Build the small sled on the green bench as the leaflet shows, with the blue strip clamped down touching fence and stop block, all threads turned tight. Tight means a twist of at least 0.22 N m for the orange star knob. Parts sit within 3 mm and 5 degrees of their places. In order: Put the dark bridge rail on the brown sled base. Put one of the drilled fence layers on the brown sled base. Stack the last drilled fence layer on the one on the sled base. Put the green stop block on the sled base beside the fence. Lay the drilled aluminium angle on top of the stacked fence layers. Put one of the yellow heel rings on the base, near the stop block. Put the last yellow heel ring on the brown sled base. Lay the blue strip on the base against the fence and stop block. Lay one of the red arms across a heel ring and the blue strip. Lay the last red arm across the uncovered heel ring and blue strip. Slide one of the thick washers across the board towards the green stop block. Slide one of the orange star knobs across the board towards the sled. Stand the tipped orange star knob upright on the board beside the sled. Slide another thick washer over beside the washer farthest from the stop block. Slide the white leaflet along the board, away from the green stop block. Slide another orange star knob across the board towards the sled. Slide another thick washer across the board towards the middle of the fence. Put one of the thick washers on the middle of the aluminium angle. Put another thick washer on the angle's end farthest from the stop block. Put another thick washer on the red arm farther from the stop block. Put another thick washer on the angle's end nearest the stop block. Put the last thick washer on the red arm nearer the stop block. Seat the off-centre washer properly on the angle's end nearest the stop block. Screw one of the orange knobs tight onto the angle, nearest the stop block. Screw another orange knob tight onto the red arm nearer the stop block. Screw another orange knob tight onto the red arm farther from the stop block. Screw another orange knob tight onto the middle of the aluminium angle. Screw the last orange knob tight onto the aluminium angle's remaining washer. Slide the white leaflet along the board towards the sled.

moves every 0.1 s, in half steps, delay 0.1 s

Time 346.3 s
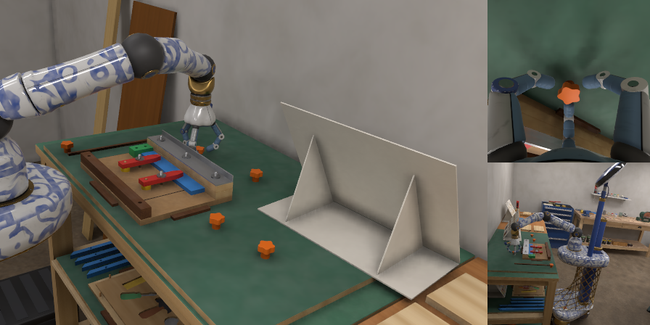C523 R476643591500600500574500433046t500469632i527515633m473516633e449559517

Rt500510500i489494500m510494500
Rt500511500i489494500m511494500
Rt500500499i499499499m501499499
Rt500501498i498498497m503498497
Rt500503496i495497494m505497494
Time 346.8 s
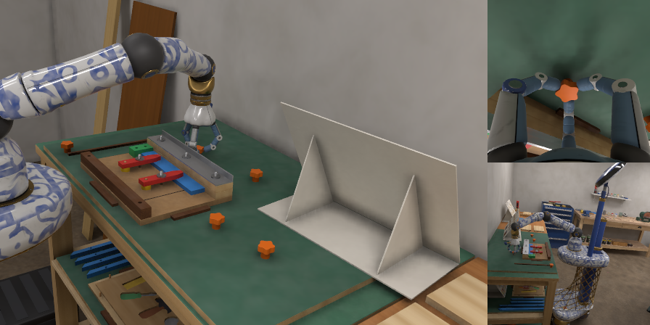C523 R476643591500600500574500433029t500477634i519511634m481511634e449559516

Rt500505497m506496495
Ri495497497m505497497
hold
hold
R500474500
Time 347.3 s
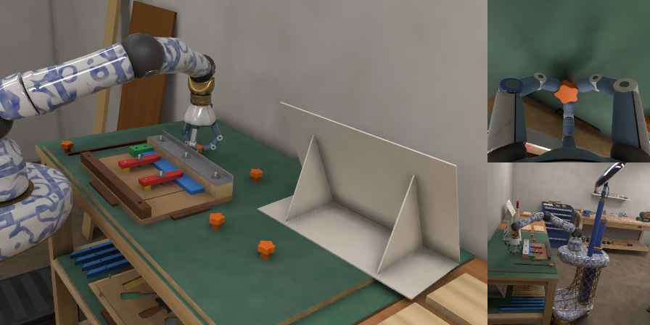C523 R476643591500600500574500433028t500477632i518511631m481511631e449559516

R499444498
R492416496
R484406497500496500500
R478430499498476501500
R478464497498452501500
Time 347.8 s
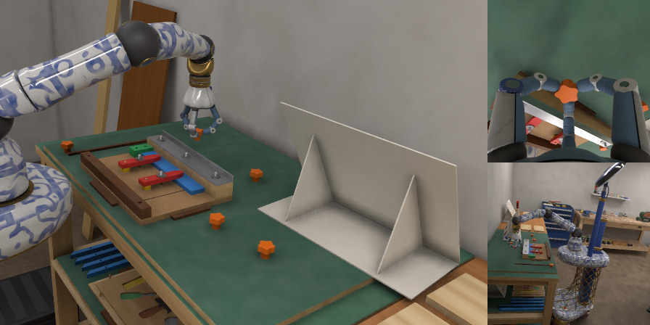C523 R474627591500600501575500434028t500477632i519511631m481511631e446551514

R482486498498436501500
R487494498501430502500
R489496500499428503500
R489496500498428501500
R489496498500428500500
